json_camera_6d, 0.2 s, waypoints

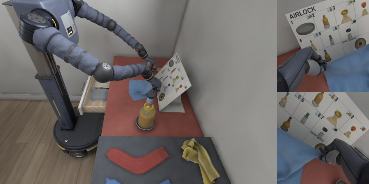R 117 -14 1056, -8 72 68, 100 3 8, 0, tips 16 45 125, 22 56 127, 4 50 126, -13 47 122, -28 49 109. L 109 -168 1216, -2 93 37, -100 0 -6, 0, tips 14 -40 125, 21 -51 126, 4 -48 126, -13 -47 122, -28 -49 110. Base. Camera 1572, 8 -72 -69
{"right": {"position": [0.117, -0.014, 1.056], "rotation": [-0.037, -0.688, 0.724, 0.996, 0.033, 0.082], "gripper": 0.000, "thumb": [0.016, 0.045, 0.125], "index": [0.022, 0.056, 0.127], "middle": [0.004, 0.050, 0.126], "ring": [-0.013, 0.047, 0.122], "little": [-0.028, 0.049, 0.109]}, "left": {"position": [0.109, -0.168, 1.216], "rotation": [0.059, 0.370, -0.927, -0.998, 0.002, -0.062], "gripper": 0.000, "thumb": [0.014, -0.040, 0.125], "index": [0.021, -0.051, 0.126], "middle": [0.004, -0.048, 0.126], "ring": [-0.013, -0.047, 0.122], "little": [-0.028, -0.049, 0.110]}, "base": [0.000, 0.000, 0.000]}

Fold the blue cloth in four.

{"right": {"position": [0.117, -0.014, 1.056], "rotation": [-0.043, -0.690, 0.722, 0.996, 0.023, 0.081], "gripper": 0.000, "thumb": [0.017, 0.063, 0.119], "index": [0.021, 0.044, 0.122], "middle": [0.005, 0.045, 0.123], "ring": [-0.013, 0.048, 0.121], "little": [-0.028, 0.049, 0.109]}, "left": {"position": [0.109, -0.168, 1.216], "rotation": [0.058, 0.371, -0.927, -0.998, 0.006, -0.060], "gripper": 0.000, "thumb": [0.016, -0.057, 0.119], "index": [0.020, -0.040, 0.122], "middle": [0.005, -0.044, 0.124], "ring": [-0.013, -0.047, 0.122], "little": [-0.027, -0.050, 0.109]}, "base": [0.000, 0.000, 0.000]}
